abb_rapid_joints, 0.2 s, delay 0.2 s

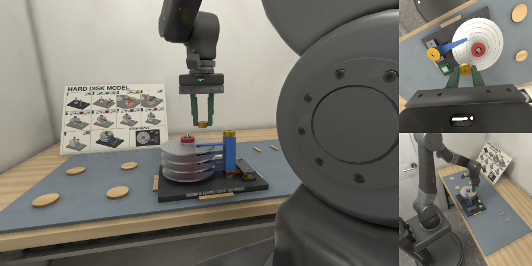R joints -8 27 100 0 53 -145, 471 -8 163, 0 0 -100, 46 89 0, 28. Torso joints 476. Base. Camera -23 175 261, 92 -32 -24, -34 -94 -3
MoveAbsJ [-8.0,26.6,100.4,0.0,53.0,-144.9], vmax, fine, tool0;
g_MoveTo 28.1;
Set_torso [475.9];
Set_base [0.0,0.0,0.0];

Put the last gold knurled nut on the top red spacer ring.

MoveAbsJ [-15.4,24.7,103.0,0.0,52.2,-139.9], vmax, fine, tool0;
g_MoveTo 18.6;
Set_base [-0.1,0.0,0.0];
